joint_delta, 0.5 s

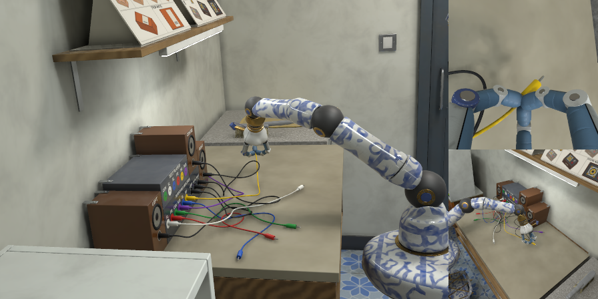R joints -3 50 -47 57 15 57 98, 665 -313 65, 21 -50 -84, -64 -72 27, 1, tips 0 -10 133, 5 2 130, -8 6 133. Torso joints 380. Base. Camera 76 1474 687, 35 -89 -30, -93 -34 -8

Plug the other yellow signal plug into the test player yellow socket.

R436351487621458480411499t500508494i492495493m512492489 B500500500
